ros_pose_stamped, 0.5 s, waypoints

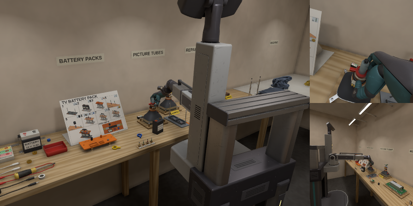R 766 11 953, -2 41 -91, 100 3 -1, 24, tips 16 18 106, 16 78 105, 6 36 85, -9 32 79, -19 33 71. Base. Camera -748 727 1603, 84 -41 -35, -43 -90 2
pose: {position: {x: 0.7664, y: 0.0111, z: 0.9527}, orientation: {x: -0.680, y: -0.702, z: -0.144, w: 0.155}}
gripper: {position: 0.0242}
thumb: {thumb_x: 0.0159, thumb_y: 0.0179, thumb_z: 0.1063}
index: {index_x: 0.0161, index_y: 0.0784, index_z: 0.1055}
middle: {middle_x: 0.0061, middle_y: 0.0357, middle_z: 0.0849}
ring: {ring_x: -0.0088, ring_y: 0.0318, ring_z: 0.0787}
little: {little_x: -0.0185, little_y: 0.0325, little_z: 0.0707}
base: {forward: 0.0000, left: 0.0000, turn_left: 0.000}

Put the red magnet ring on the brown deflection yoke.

pose: {position: {x: 0.7660, y: 0.0131, z: 0.9483}, orientation: {x: -0.680, y: -0.702, z: -0.143, w: 0.156}}
gripper: {position: 0.0167}
thumb: {thumb_x: 0.0177, thumb_y: 0.0268, thumb_z: 0.1040}
index: {index_x: 0.0160, index_y: 0.0798, index_z: 0.1059}
middle: {middle_x: 0.0057, middle_y: 0.0368, middle_z: 0.0868}
ring: {ring_x: -0.0088, ring_y: 0.0316, ring_z: 0.0775}
little: {little_x: -0.0181, little_y: 0.0319, little_z: 0.0707}
base: {forward: -0.0001, left: 0.0000, turn_left: 0.000}
